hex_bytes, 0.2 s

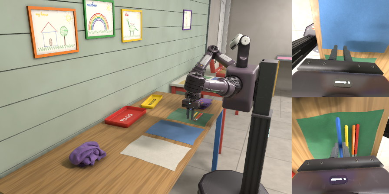R 365 641 1735, 0 100 0, 86 0 -50, 12. L 299 617 1471, 0 100 0, -86 0 50, 19. Base. Camera 1486, 0 31 95, 100 0 0

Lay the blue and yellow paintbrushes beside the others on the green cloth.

6F27FC8CF800800800EC27FA7FB7FE800800800D3F800800800
